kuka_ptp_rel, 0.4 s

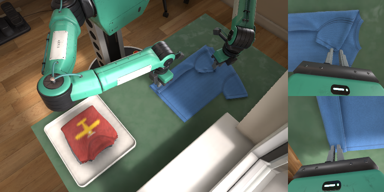R joints 97 39 -99 118 -83 84 -9, 476 -132 32, -8 1 -100, 100 -6 -8, 8. L joints 109 25 -117 87 118 -80 37, 601 123 46, -21 2 -98, 28 96 -4, 20. Torso joints 469. Base. Camera 834 -524 846, -38 32 -87, 69 72 -3

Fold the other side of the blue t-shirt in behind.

R: PTP_REL {A1 1.13, A2 0.01, A3 0.89, A4 -0.91, A5 0.97, A6 0.98, A7 -1.04}
R: GRIP(13.7)
L: PTP_REL {A1 -1.16, A2 -1.85, A3 2.05, A4 -5.63, A5 -2.04, A6 -1.52, A7 -15.97}
L: GRIP(24.1)
